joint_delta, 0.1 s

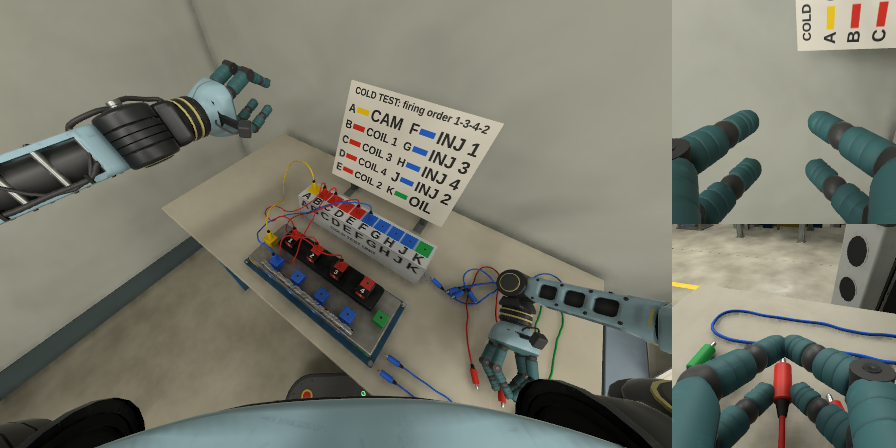R joints 41 77 -92 92 115 -99 -61, 129 -363 873, -86 36 -36, 38 92 0, 0, tips 19 -5 130, 19 6 130, -19 11 131, -19 -13 131. L joints 95 66 -88 119 31 -24 58, 598 133 1270, 85 -52 -11, -4 15 -99, 30, tips 19 23 131, 19 -24 131, -19 -24 131, -19 23 131. Torso joints 766. Base. Head -2 52. Camera 128 -3 1459, 61 -2 -79, -4 -100 0

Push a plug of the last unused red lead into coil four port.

R504508503514501498509500t500510496i500485492m500481491r500518492 L500500500501499500500501t500501500i500500500m500500500r500500500 B500500500 E500500
